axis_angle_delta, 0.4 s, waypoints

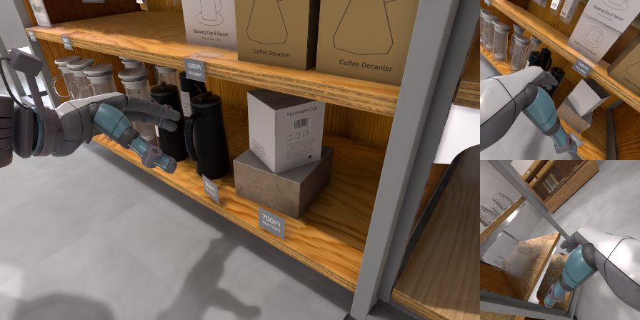R 760 -192 436, 55 76 -35, 77 -62 -14, 119, tips 21 -14 152, 30 130 154, 6 130 155. L 607 331 207, 85 -10 -53, -11 -99 1, 119, tips 22 24 146, 30 -140 147, 6 -140 149. Camera 615 -138 438, 19 83 -53, 97 -25 -6

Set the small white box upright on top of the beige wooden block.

done
